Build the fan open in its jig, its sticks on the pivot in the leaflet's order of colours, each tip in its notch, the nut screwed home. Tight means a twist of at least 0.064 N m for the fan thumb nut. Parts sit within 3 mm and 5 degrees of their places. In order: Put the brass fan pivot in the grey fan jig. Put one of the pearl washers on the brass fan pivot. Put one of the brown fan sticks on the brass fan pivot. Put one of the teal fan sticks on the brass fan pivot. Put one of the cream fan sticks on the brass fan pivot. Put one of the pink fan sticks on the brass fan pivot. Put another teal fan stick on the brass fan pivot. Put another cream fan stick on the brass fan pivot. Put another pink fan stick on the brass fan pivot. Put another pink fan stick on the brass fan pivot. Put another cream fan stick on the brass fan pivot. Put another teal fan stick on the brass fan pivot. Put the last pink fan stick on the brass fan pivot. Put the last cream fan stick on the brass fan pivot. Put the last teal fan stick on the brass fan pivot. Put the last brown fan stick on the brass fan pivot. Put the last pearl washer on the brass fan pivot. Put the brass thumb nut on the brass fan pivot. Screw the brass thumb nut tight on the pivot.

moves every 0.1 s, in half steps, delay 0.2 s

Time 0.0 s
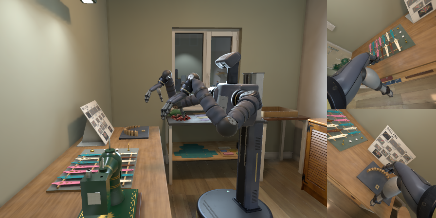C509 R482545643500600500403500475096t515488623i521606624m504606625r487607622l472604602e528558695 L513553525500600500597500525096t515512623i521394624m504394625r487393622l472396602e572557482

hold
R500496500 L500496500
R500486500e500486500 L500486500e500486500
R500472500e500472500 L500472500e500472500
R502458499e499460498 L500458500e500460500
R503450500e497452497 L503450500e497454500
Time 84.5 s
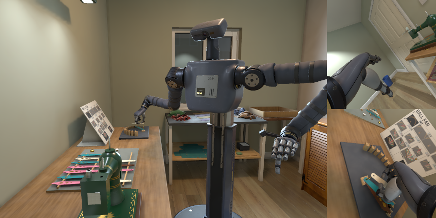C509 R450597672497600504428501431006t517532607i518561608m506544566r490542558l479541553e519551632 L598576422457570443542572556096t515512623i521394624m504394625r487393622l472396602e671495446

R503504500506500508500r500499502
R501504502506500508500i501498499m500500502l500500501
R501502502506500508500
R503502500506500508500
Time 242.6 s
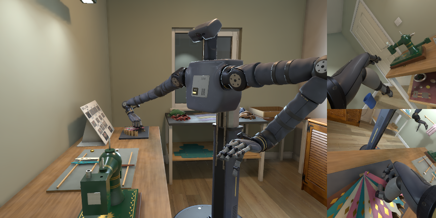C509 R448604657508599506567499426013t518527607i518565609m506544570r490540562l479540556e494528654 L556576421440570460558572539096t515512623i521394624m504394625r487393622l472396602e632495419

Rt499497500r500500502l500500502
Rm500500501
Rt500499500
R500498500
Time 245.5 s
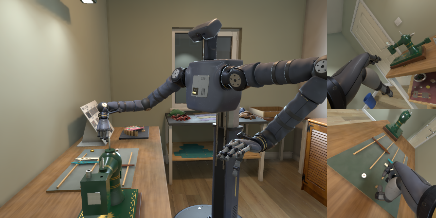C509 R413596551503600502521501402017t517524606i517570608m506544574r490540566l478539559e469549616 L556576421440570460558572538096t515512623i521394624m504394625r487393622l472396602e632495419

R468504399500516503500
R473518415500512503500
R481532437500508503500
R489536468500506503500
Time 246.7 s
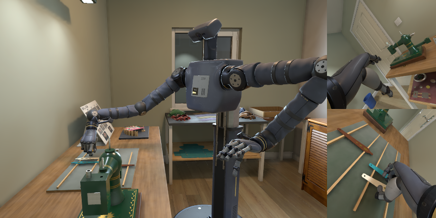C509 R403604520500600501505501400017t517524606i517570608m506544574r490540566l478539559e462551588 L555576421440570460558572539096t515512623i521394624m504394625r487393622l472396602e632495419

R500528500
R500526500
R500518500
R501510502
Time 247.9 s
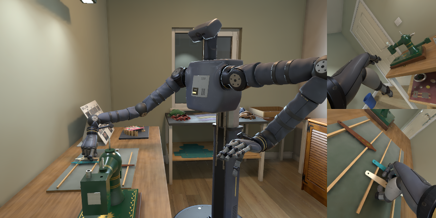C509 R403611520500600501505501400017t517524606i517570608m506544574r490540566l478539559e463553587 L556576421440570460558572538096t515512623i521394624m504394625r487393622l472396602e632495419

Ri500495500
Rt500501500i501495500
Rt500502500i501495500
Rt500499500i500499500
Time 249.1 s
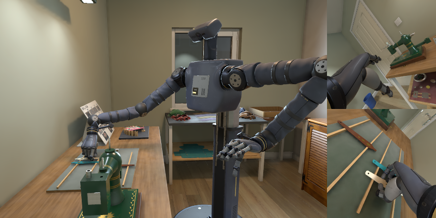C509 R403611520500600501505501400007t517530606i518561608m506544571r490541563l479540557e463553587 L556576421440570460558572538096t515512623i521394624m504394625r487393622l472396602e632495419

R501440507500498500500
R509434526500494500500
R522446557500490500500
R530468585500486500500
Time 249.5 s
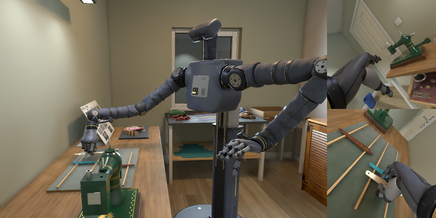C509 R404601521500600501506501400007t517530606i518561608m506544571r490541562l479539556e463552589 L555576421440570460558572539096t515512623i521394624m504394625r487393622l472396602e632495419

R533486598499482498500e518492587
R535498604500480497500
R536502605502480499500
R536502605502480499500
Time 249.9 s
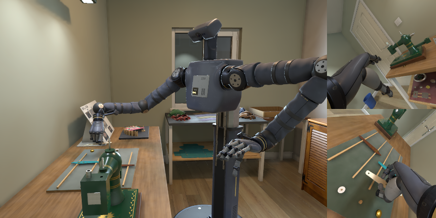C509 R410595539499600501517501402007t517530606i518561608m506544571r490541562l479539556e465550606 L555576421440570460558572538096t515512623i521394624m504394625r487393622l472396602e632495419

R536502605499480498500
R536502605499480498500
R536502605502480499500
R536502605502480499500
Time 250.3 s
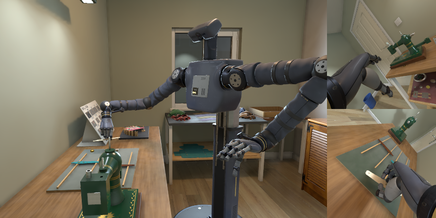C509 R418595562499600501532501405007t517530606i518561608m506544571r490541562l479539556e472547624 L555576421440570460558572538096t515512623i521394624m504394625r487393622l472396602e632495419

R535502604500480497500
R535502604499482498500
R536500605500482500500
R536500605502480499500
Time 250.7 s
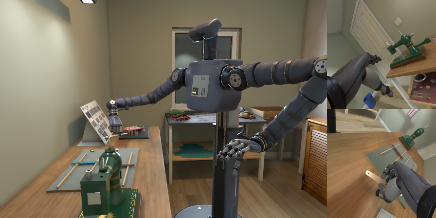C509 R426595585499600501545501411007t517530606i518561608m506544571r490541562l479539556e479539639 L555576421440570460558572538096t515512623i521394624m504394625r487393622l472396602e632495419

R537500603502480499500
R537502603502480499500
R538502604502480499500
R536502605502482499500
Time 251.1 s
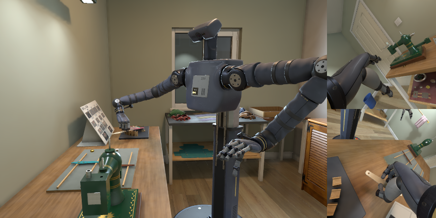C509 R434595607499600501558501418007t517530606i518561608m506544571r490541562l479539556e487529650 L555576421440570460558572538096t515512623i521394624m504394625r487393622l472396602e632495419

R536502605502482499500
R536502605502480499500e533494517
R538502604502480499500e528494515
R535502598502482499500e526494512
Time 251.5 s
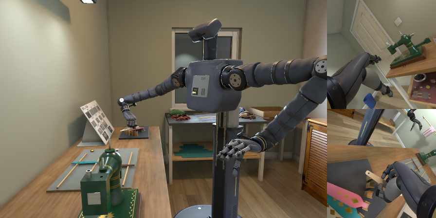C509 R441596627498600500568501426007t517530606i518561608m506544571r490541562l479539556e495525655 L556576421440570460558572538096t515512623i521394624m504394625r487393622l472396602e632495419

R531502586502484499500
R525504568502488499500
R517504546503492500500
R508502525
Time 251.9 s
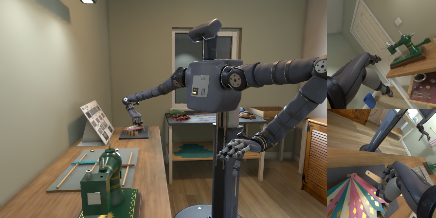C509 R449596650499600500578501437007t517530606i518561608m506544571r490541562l479539556e500524658 L556576421440570460558572538096t515512623i521394624m504394625r487393622l472396602e632495419

R503500510
R501500502502500499500
hold
hold
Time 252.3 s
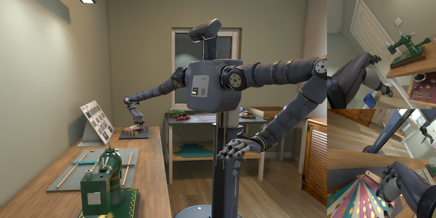C509 R450596654498600500580502439007t517530606i518561608m506544571r490541562l479539556e502524659 L555576421440570460558572538096t515512623i521394624m504394625r487393622l472396602e632495419

R498506501498500501500
R498510504497500503500
R500512506495502504500
R498512504
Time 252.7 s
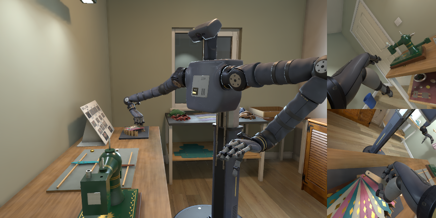C509 R450597655498600500580502440007t517530606i518561608m506544571r490541562l479539556e502524659 L556576421440570460558572539096t515512623i521394624m504394625r487393622l472396602e632495419

R498510501497500503500
R498508501
R501508502
R500508500
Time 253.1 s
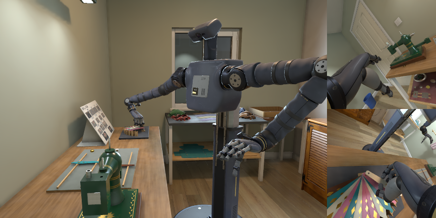C509 R450599655496600497579502439007t517530606i518561608m506544571r490541562l479539556e501525658 L555576421440570460558572538096t515512623i521394624m504394625r487393622l472396602e632495419

R500508500
R500506500
R500506500
R500508500
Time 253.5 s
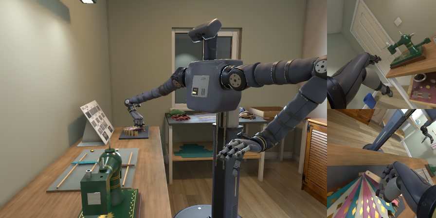C509 R450601655496600497579502439007t517530606i518561608m506544571r490541562l479539556e501526658 L555576421440570460558572538096t515512623i521394624m504394625r487393622l472396602e632495419

R500508500
R500506500
R502508499
R502508499
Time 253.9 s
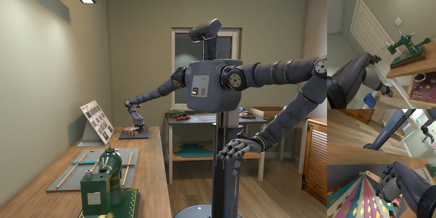C509 R450602655496600497579502439007t517530606i518561608m506544571r490541562l479539556e501526658 L555576421440570460558572538096t515512623i521394624m504394625r487393622l472396602e632495419

hold
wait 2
Ri500499500
Ri500499500
Rt500498500i500502500
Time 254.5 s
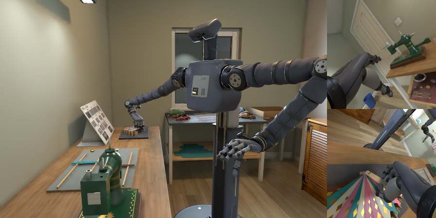C509 R450604655496600497579502439007t517530606i518561608m506544571r490541562l479539556e500527657 L555576421440570460558572538096t515512623i521394624m504394625r487393622l472396602e632495419

Rt500496501i500503500
Rt500495501i500505500
Rt499496500i499507500m500500501r500500501l500500501
Rm500500502r500500502l500500502
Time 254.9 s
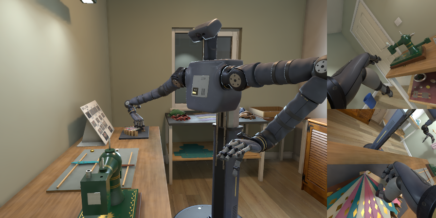C509 R450604655496600497579502439010t517528606i518563608m506544571r490541562l479539556e500527657 L555576421440570460558572538096t515512623i521394624m504394625r487393622l472396602e632495419

Rm500500503
Rr500500502l500500502
hold
hold
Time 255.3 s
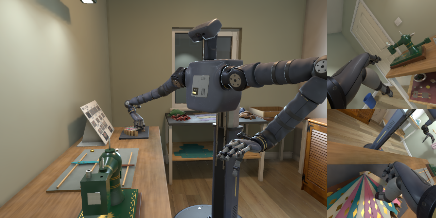C509 R450604655496600497579502439017t517525606i517569608m506544573r490541564l479539558e500527657 L555576421440570460558572538096t515512623i521394624m504394625r487393622l472396602e632495419

Rr500500501
R500494500
R500482500
R498470491500502500500
R492458475502504499500e505484506
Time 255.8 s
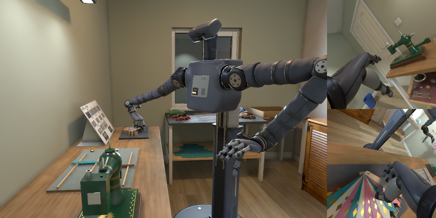C509 R450603655496600497579502439017t516525606i517569608m506544574r490541566l479539559e501527657 L555576421440570460558572538096t515512623i521394624m504394625r487393622l472396602e632495419

R485464448502508499500e500488503
R475482417500514500500e489500496
R468496399500518500500e479506491
R467500395500518500500e473504489
